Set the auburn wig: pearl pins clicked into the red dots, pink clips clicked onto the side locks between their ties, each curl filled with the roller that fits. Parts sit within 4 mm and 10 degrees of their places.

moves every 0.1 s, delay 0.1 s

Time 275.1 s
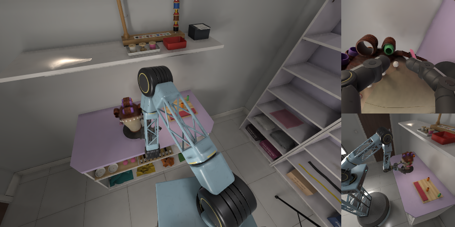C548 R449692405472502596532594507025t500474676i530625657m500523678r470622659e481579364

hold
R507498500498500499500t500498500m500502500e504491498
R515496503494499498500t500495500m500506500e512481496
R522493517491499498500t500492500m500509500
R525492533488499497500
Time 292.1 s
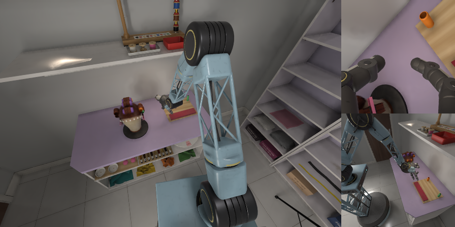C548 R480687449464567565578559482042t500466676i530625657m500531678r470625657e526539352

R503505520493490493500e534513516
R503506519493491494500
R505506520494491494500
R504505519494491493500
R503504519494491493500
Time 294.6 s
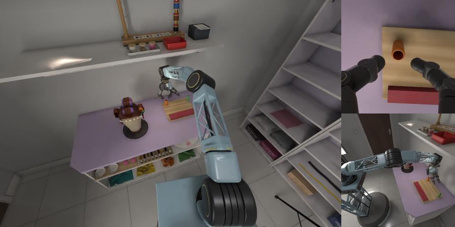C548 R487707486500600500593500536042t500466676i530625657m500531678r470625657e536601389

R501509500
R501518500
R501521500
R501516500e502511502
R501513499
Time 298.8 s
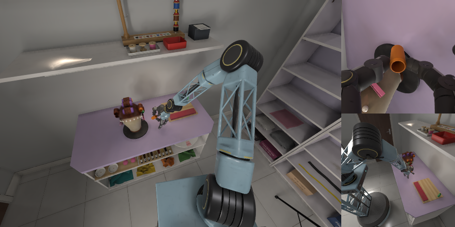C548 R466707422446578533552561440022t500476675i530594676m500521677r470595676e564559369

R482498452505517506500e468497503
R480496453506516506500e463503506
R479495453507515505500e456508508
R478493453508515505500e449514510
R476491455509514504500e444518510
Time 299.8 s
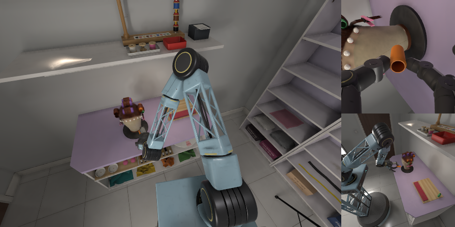C548 R445698373463552577504584445022t500476675i530594676m500521677r470595676e514569373

R463473469515507505500
R459469476517506505500e436516476
R453469491518505506500e445511474
R451471508519504507500e457509477
R458480524518502507500e470509484
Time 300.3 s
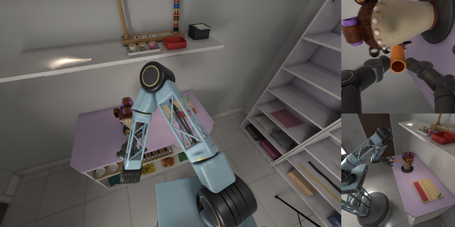C548 R425683361469525592492595471022t500476675i530594676m500521677r470595676e482577364

R467490533515501506500
R475495538510500505500
R480498538506499503500
R485499534
R489500527
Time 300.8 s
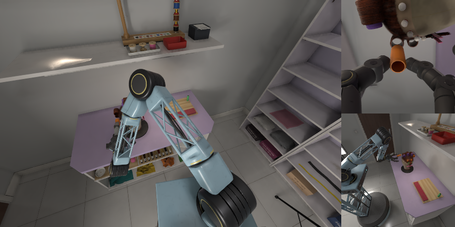C548 R409676377471500596482598494022t500476675i530594676m500521677r470595676e474581360

R494500517
hold
hold
hold
R500499501
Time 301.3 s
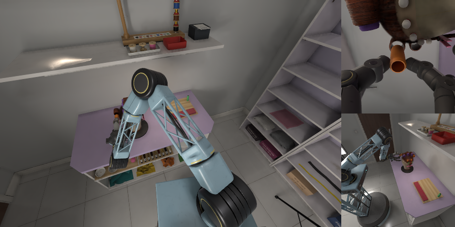C548 R406676384470500595482598494022t500476675i530594676m500521677r470595676e476581361

R499499503499501500500
R498499504
R498499505498501500500
R499499505
R499499506e500496498
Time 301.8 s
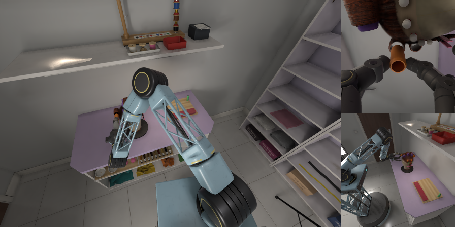C548 R405676386471502596482598493022t500476675i530594676m500521677r470595676e477581362

R499500506e500497498
R498500505
R499500505
R499499506
R499499506
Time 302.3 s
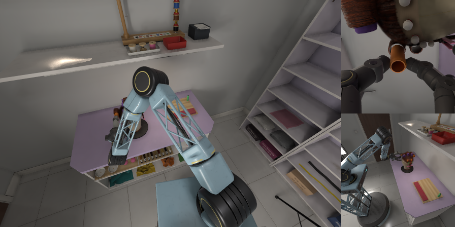C548 R404676389472502596482598492022t500476675i530594676m500521677r470595676e477579361

R499500506
R499500505
R498500505
R498499505
R499500505
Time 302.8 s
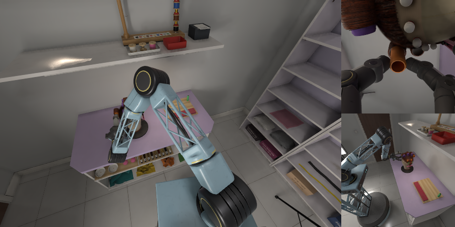C548 R403676392472502596482598492022t500476675i530594676m500521677r470595676e478579362

R499500505
R498500505
R498499504
R500499502
hold
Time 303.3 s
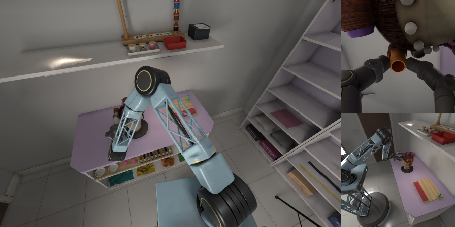C548 R402676395472502596482598492022t500476675i530594676m500521677r470595676e479580363

hold
R500500500
Rt500506498m500491497
Rt500499500m500499500
Rm500501500
Rt500499500
Rt500499500m500501500
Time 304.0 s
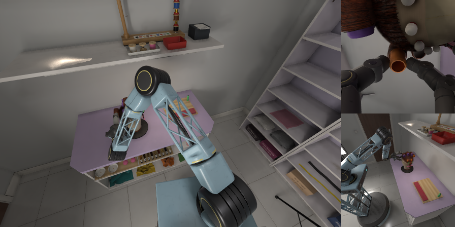C548 R403676395472502596482598492025t500475676i530594676m500522678r470595676e479579363

Rt500499500i500502499m500501500r500502499
Rt500497500i500504498m500503500r500504498
hold
Ri500507497r500507497
Ri500513493r500514492
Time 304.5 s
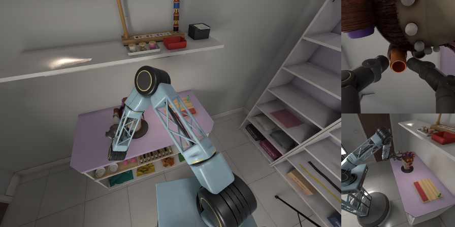C548 R403676395472502596482598492030t500472676i530597675m500525678r470598675e479579363

R501500496i500520488m500501500r500516490
R503500490i500519488r500516489
R504501486i500515489r500513490
R504503485i500509493r500510493
R504507487r500507495
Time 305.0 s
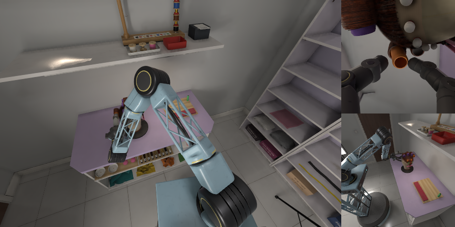C548 R403676391471502596482598492032t500471676i530619661m500527678r470618662e478580362

R502510491
R500511496i500501499r500501499
R499510500
R497507505r500502498
R496502512e500499500
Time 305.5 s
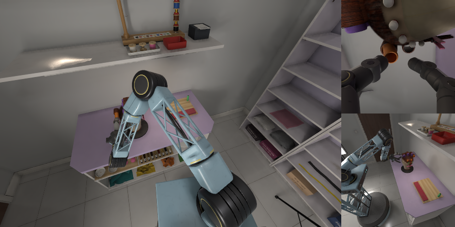C548 R404681387472502596482598492032t500471676i530624657m500527678r470623659e476584363

R496499515
R496497514
R497499512
R498499509
R498500506
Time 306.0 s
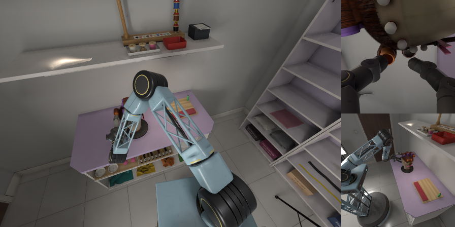C548 R402681394472502596482598493033t500470676i530624657m500527678r470623659e476584363

hold
R501500498
R503500493
R504499489
R504499488
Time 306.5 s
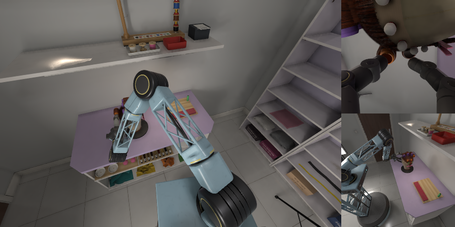C548 R402681394472502596482598492033t500471676i530624657m500527678r470623659e477584363

R503500491
R501500495
hold
hold
hold
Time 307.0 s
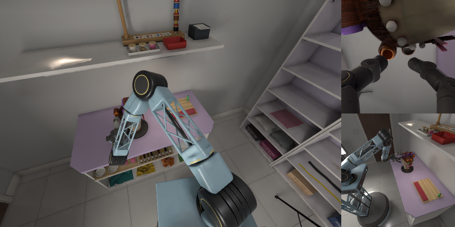C548 R403681390472502596482598492033t500471676i530624657m500527678r470623659e476584363

R507501488t500499500m500501500
R515503476500500499500
R527505471496501498500e501497499
R539507474492502497500
R552508482490504496500
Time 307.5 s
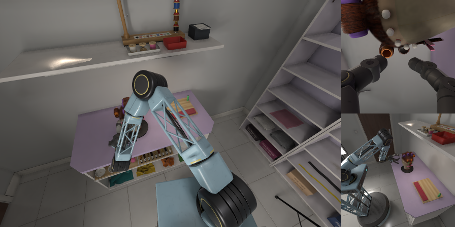C548 R412683380472507596484598488034t500470676i530624657m500528678r470623659e476584363

R559509493489505496500
R559508509489505496500e542483516
R556505524489506496500e551475514
R551501538489507496500e559469510
R544498546488507497500e562466504
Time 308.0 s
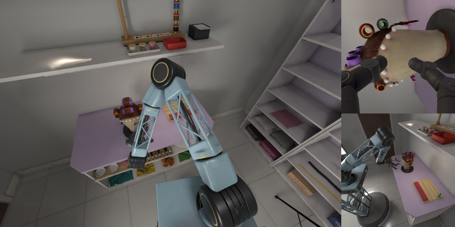C548 R442687383482528594490595470035t500470676i530624657m500528678r470623659e495576370

R538496551488508497500
R534495554488508497500
R530494556489508498500
R529494557489509499500
R528494557488509500500
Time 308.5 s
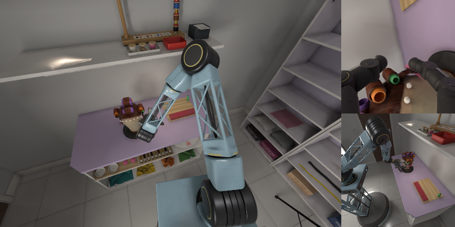C548 R461686412497548588488587452035t500470676i530624657m500528678r470623659e526560370

R527494558488509500500
R528495557489510501500
R528495557489511502500
R529496557488511503500
R530497557488512504500
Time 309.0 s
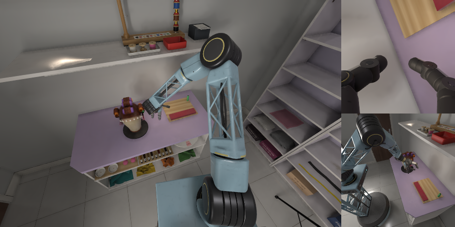C548 R477683443512566574476575438035t500470676i530624657m500528678r470623659e543554367

R532499556488512505500
R534500555488512505500
R537501552488513506500e523525515
R540504550487513507500
R544507547487513508500
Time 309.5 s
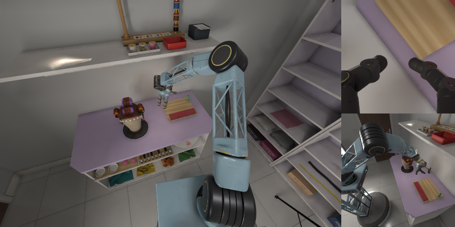C548 R495684473520583553453555431035t500470676i530624657m500528678r470623659e554562372

R546509544487513508500
R548512539488513508500
R548515535488513509500
R546516529488512509500
R542517523489511508500
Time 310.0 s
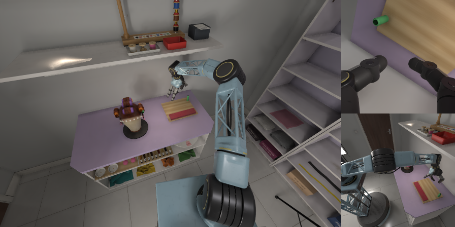C548 R521690494515596525430528435035t500470676i530624657m500528678r470623659e566584381

R540518519491510507500
R536519516491509507500
R533521513491508507500
R524523509493507506500
R516522505494506504500
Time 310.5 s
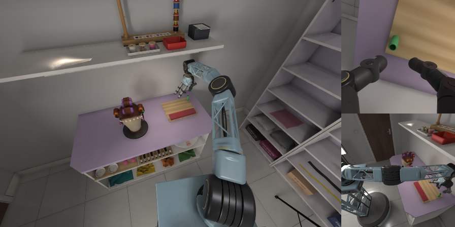C548 R540701502503600505417505445035t500470676i530624657m500528678r470623659e567609388

R508514503496504502500
R503506501
hold
hold
R498509501
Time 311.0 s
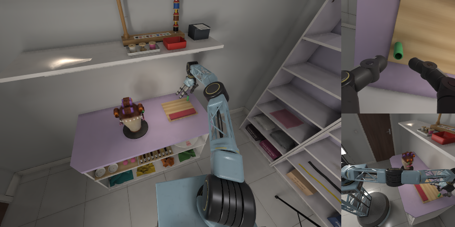C548 R543706503500600500414500449035t500470676i530624657m500528678r470623659e562620390

R498518502
R499521502
R500518502
R499514501
R499511500
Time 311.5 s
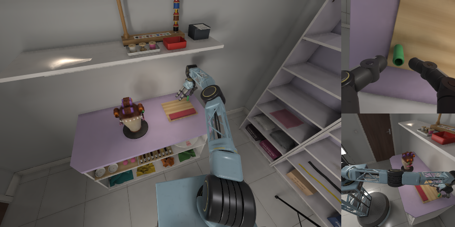C548 R543714504500600500414500449035t500470676i530624657m500528678r470623659e559626391

R499506500
hold
hold
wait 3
R501499500
hold
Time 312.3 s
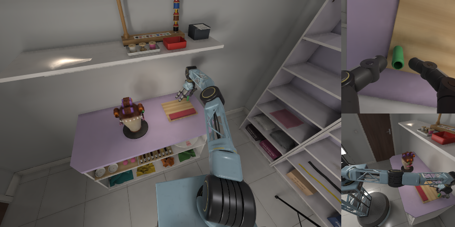C548 R543717504500600500414500449035t500470676i530624657m500528678r470623659e559628391

hold
hold
Rt500503500m500496500r500502498
Rt500505500m500495500
Rm500495500
Rt500505500m500495500
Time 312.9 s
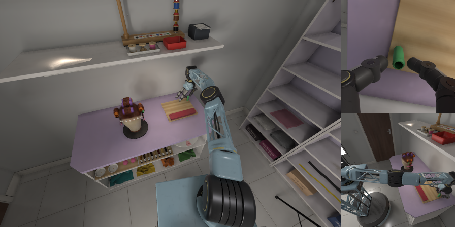C548 R543717504500600500414500449029t500473676i530624657m500524678r470622659e559628391

Rt500505500m500495500
Rt500505500m500495500
Rt500505500m500495500
Rt500505500m500495500
Rt500503499i500499501m500493498r500502498
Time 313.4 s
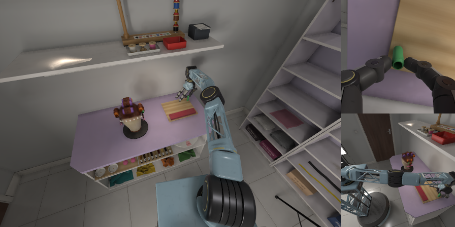C548 R543717504500600500414500449018t500478676i530624657m500519679r470622659e559628391

Rt500508497i500494505m500486494r500498502
Rt500511495i500493506m500480491r500494505
Ri500492506m500481492r500491507
R500495500t500513495i500492506m500481492r500491507
R500487500i500492506r500494504
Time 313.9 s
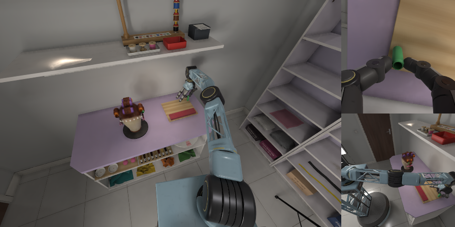C548 R543717504500600500414500449015t500479675i530617663m500517678r470614666e559628391

R498481497i500492505r500497502
R496480493500499500500i500492505
R492484487500495500500i500492505r500496502
R487490479501489499500i500492505
R483496472501484498500i500492505r500496502
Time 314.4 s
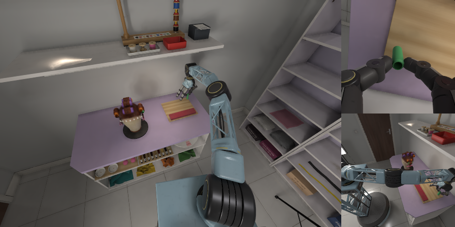C548 R540708500501600501417501444015t500480675i530605671m500517678r470607671e565618390

R479498467500480497500i500492504r500495503
R476499464500478496500i500494503r500494503
R474498462500476496500
R473496460500475497500i500497501
R473494461499476497500r500497501
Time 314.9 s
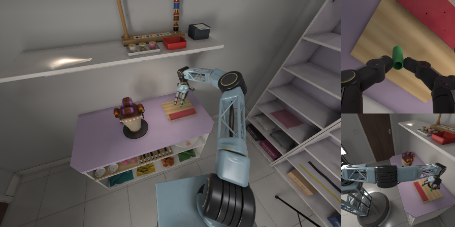C548 R528707481507600504446508416015t500480675i530596676m500517678r470599674e576601384

R473491461499476496500r500497501
R473488463499475496500r500496501
R474486463499475496500
R474484464499475496500e500480492
R474483464499476496500
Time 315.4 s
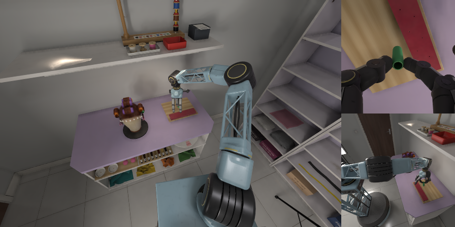C548 R513701460512599509491510401015t500480675i530594676m500517678r470594676e578586379

R474481465499476496500
R475479466500475496500
R475478467500475496500
R476477467500476495500
R475477468500476495500
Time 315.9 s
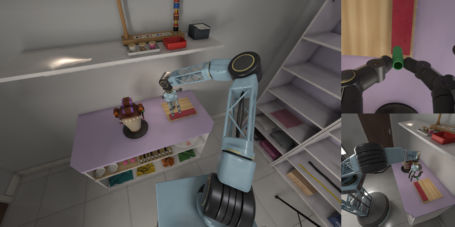C548 R500690442515598516538510408015t500480675i530594676m500517678r470594676e576573373

R475476468501476496500
R476476468501476496500e497481489
R476475468502475495500e496481489
R475476469502476495500
R475475469503476495500
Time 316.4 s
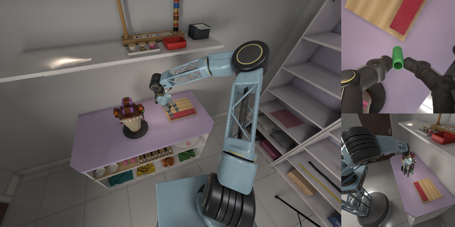C548 R486677424514595527576507436015t500480675i530594676m500517678r470594676e573561367

R476475469504476495500
R476476469504476495500
R474476469505476495500
R474476469506477494500e490481487
R475476470507477493500
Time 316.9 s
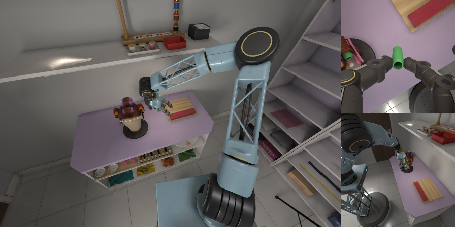C548 R472663408508591540597502477015t500480675i530594676m500517678r470594676e568548359

R474478470507478493500
R473478470508478493500
R472479470509478493500
R472480470510479493500e481484486
R470482470511479492500
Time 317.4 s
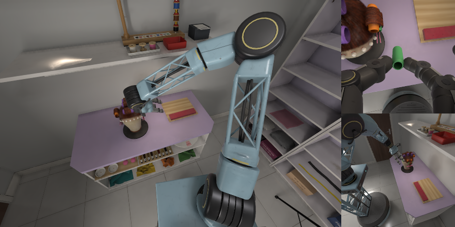C548 R458651392500583556598488518015t500480675i530594676m500517678r470594676e559538351

R468485471512480491500
R466488471513481491500e468492493
R466493473513482491500e466501503
R466499477513483491500e461506507
R467508482513485492500e459519519
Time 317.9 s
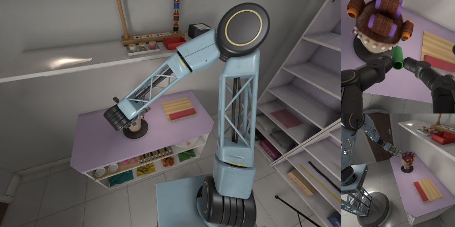C548 R439645377489569572581464546015t500480675i530594676m500517678r470594676e543533346

R469514486513487492500e457525522
R472519492513489492500e453522515
R474522494514489492500e450520509
R475525496514489492500e450522508
R478530501515490491500e448528508
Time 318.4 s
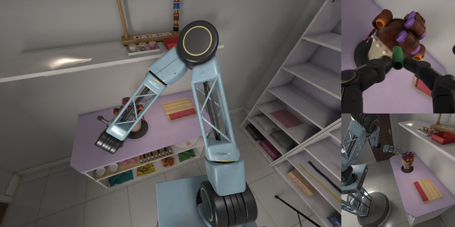C548 R423653371480551584561440551015t500480675i530594676m500517678r470594676e519543355

R478533504517491489500e446533508
R484526503513493492500
R493512501506497497500
R501501501
hold
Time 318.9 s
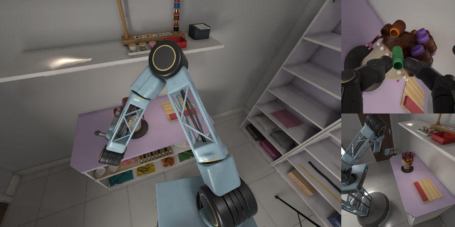C548 R415664372476536590547423543015t500480675i530594676m500517678r470594676e496556357

hold
hold
hold
R501500501
hold
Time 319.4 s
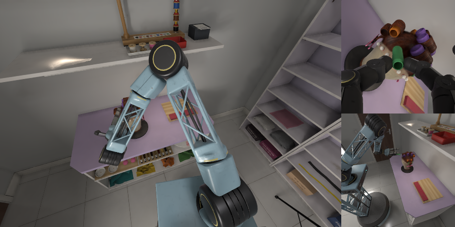C548 R415665373476536590547423544015t500480675i530594676m500517678r470594676e497556357

hold
hold
R492516505508496494500
R483533511517493489500
R478541514521493487500
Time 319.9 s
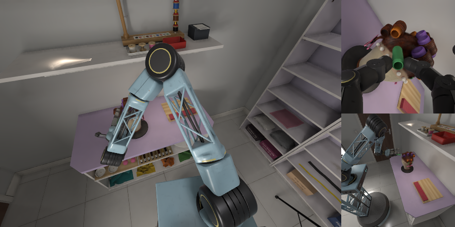C548 R412669375474531592541417539015t500480675i530594676m500518678r470594676e493558358

R481538515521495487500
R486532517519496488500e459543497
R488526518516498490500
R491518518512499492500
R493511516509499495500
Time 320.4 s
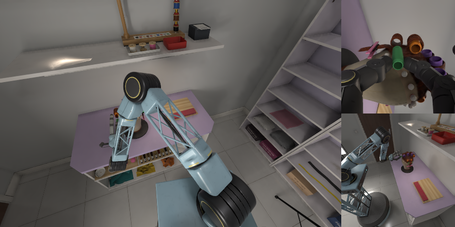C548 R404686384471505596519402510015t500480675i530594676m500518678r470594676e469581356

R496505510505499497500
hold
hold
hold
hold
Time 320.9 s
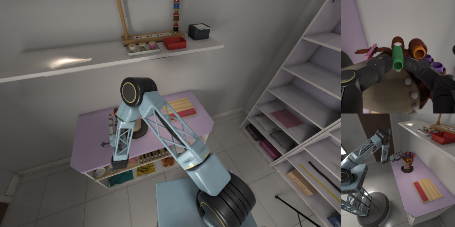C548 R403688388471500596514401504015t500480675i530594676m500518678r470594676e465586355

hold
R500500501
R500500504501500501500
R500500505502500501500
R499500505
R498500505501500500500
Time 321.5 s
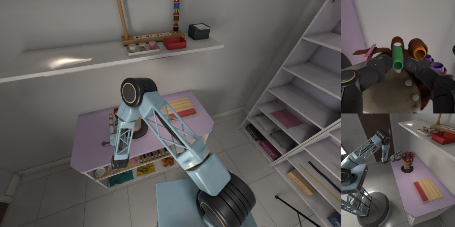C548 R402688389471498596515401503015t500480675i530594676m500518678r470594676e465586355

R498500506
R499500506
R499499505
R499499505
R499500505
